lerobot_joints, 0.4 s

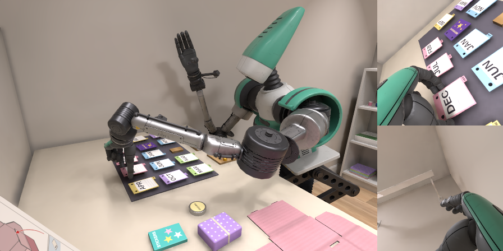R joints 47 13 1 137 88 -17 3, 451 -113 394, 27 88 39, 20 -45 87, 96, tips 15 -12 123, 21 106 124, 4 106 125, -13 107 122, -28 104 102. L joints 105 40 -69 64 106 -78 -48, 685 192 26, 0 -2 -100, -34 94 -2, 53, tips 15 -13 124, 24 -81 125, 6 -81 125, -10 -41 62, -21 -40 56. Torso joints 82. Base. Camera 578 820 362, -13 -94 -31, -99 14 -1
{"right_j1.pos": 46.6, "right_j2.pos": 13.3, "right_j3.pos": 0.6, "right_j4.pos": 137.2, "right_j5.pos": 87.5, "right_j6.pos": -16.8, "right_j7.pos": 2.9, "right_grip.pos": 100, "right_thumb_x.pos": 15.0, "right_thumb_y.pos": -12.1, "right_thumb_z.pos": 123.1, "right_index_x.pos": 21.1, "right_index_y.pos": 105.7, "right_index_z.pos": 124.2, "right_middle_x.pos": 4.0, "right_middle_y.pos": 106.4, "right_middle_z.pos": 125.3, "right_ring_x.pos": -12.5, "right_ring_y.pos": 106.8, "right_ring_z.pos": 121.6, "right_little_x.pos": -28.2, "right_little_y.pos": 104.4, "right_little_z.pos": 102.2, "left_j1.pos": 105.0, "left_j2.pos": 40.2, "left_j3.pos": -68.9, "left_j4.pos": 63.7, "left_j5.pos": 106.3, "left_j6.pos": -77.6, "left_j7.pos": -48.5, "left_grip.pos": 55, "left_thumb_x.pos": 15.1, "left_thumb_y.pos": -12.8, "left_thumb_z.pos": 124.5, "left_index_x.pos": 23.8, "left_index_y.pos": -80.9, "left_index_z.pos": 125.3, "left_middle_x.pos": 6.3, "left_middle_y.pos": -81.0, "left_middle_z.pos": 125.4, "left_ring_x.pos": -9.6, "left_ring_y.pos": -40.6, "left_ring_z.pos": 61.7, "left_little_x.pos": -21.1, "left_little_y.pos": -39.7, "left_little_z.pos": 56.1, "t1.pos": 82.5, "forward.pos": 0.0, "left.pos": 0.0, "turn_left.pos": 0.0}

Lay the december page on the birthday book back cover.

{"right_j1.pos": 46.6, "right_j2.pos": 13.3, "right_j3.pos": 0.5, "right_j4.pos": 137.2, "right_j5.pos": 87.5, "right_j6.pos": -16.8, "right_j7.pos": 2.9, "right_grip.pos": 100, "right_thumb_x.pos": 14.9, "right_thumb_y.pos": -12.0, "right_thumb_z.pos": 123.1, "right_index_x.pos": 21.1, "right_index_y.pos": 105.6, "right_index_z.pos": 124.3, "right_middle_x.pos": 3.9, "right_middle_y.pos": 106.3, "right_middle_z.pos": 125.3, "right_ring_x.pos": -12.6, "right_ring_y.pos": 106.7, "right_ring_z.pos": 121.6, "right_little_x.pos": -28.2, "right_little_y.pos": 104.3, "right_little_z.pos": 102.2, "left_j1.pos": 106.3, "left_j2.pos": 39.7, "left_j3.pos": -68.3, "left_j4.pos": 62.9, "left_j5.pos": 106.2, "left_j6.pos": -79.1, "left_j7.pos": -48.0, "left_grip.pos": 40, "left_thumb_x.pos": 15.7, "left_thumb_y.pos": -16.5, "left_thumb_z.pos": 124.3, "left_index_x.pos": 23.6, "left_index_y.pos": -78.7, "left_index_z.pos": 125.3, "left_middle_x.pos": 6.3, "left_middle_y.pos": -79.9, "left_middle_z.pos": 125.2, "left_ring_x.pos": -9.6, "left_ring_y.pos": -41.5, "left_ring_z.pos": 61.0, "left_little_x.pos": -20.8, "left_little_y.pos": -39.6, "left_little_z.pos": 56.1, "t1.pos": 82.5, "forward.pos": 0.0, "left.pos": 0.0, "turn_left.pos": 0.0}
